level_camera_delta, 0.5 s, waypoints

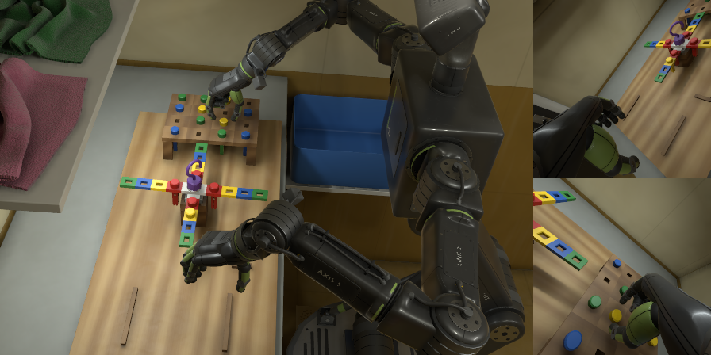R -48 1046 1369, 0 100 0, -100 0 2, 22, tips 15 21 124, 15 73 126, 6 43 74, -10 41 66, -21 39 60. L -26 930 751, 0 100 -2, 89 -1 -46, 66, tips 15 -6 124, 21 -87 125, 4 -87 125, -13 -87 121, -27 -87 110. Base. Camera 1161, 4 67 74, 100 -6 0

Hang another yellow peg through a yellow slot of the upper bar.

R499506503500500500499t500499500i500500500m500500500r500500500l501501500 L499501499500500500501t501500501i500500500m500500500r500500500l500497499 B500500500
